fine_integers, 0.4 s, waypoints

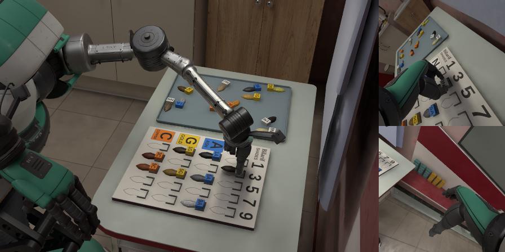R 420 -350 329, 0 0 -100, 100 0 0, 96, tips 15 -12 123, 21 106 124, 4 106 125, -13 107 122, -28 104 102. L 651 161 41, -1 -12 -99, -1 -99 12, 8, tips 15 -32 124, 16 -65 125, 7 -45 63, -10 -43 56, -22 -42 51. Base. Camera 752 -830 950, -19 76 -62, 97 26 2
41960,-35020,32864,-22212,-22210,0,9600,1496,-1204,12306,2111,10564,12424,395,10632,12533,-1254,10667,12163,-2814,10435,10223,65083,16135,4055,30244,-203,-182,787,1515,-3201,12381,1571,-6500,12496,656,-4477,6315,-989,-4293,5588,-2188,-4211,5053,0,0,0

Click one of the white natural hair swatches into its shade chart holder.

42003,-34929,32884,-22218,-22206,-7,9600,1492,-1200,12307,2113,10562,12425,393,10631,12533,-1256,10666,12164,-2815,10434,10224,65032,16328,3255,30375,-85,-222,0,1718,-5227,11665,1813,-4388,11775,658,-4484,6314,-1000,-4316,5580,-2153,-4212,5042,46,-28,0
